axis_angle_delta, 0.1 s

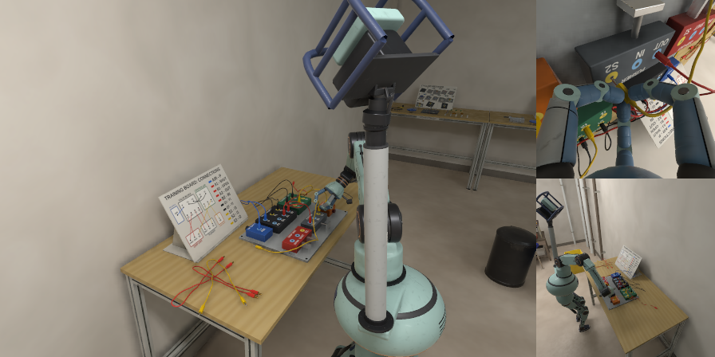R 341 -418 901, 41 61 -68, 33 59 74, 9, tips 0 -11 131, 12 5 133, -13 5 133. Base. Camera -204 926 1661, 48 -78 -39, -85 -53 0

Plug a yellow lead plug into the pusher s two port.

position: 0.1 0.1 -0.4; rotation: -0.05 -0.47 -0.88 0.1; gripper: 0.0; thumb: 0.0 0.0 0.0; index: -0.7 -0.1 -0.4; middle: 0.5 -0.1 -0.3
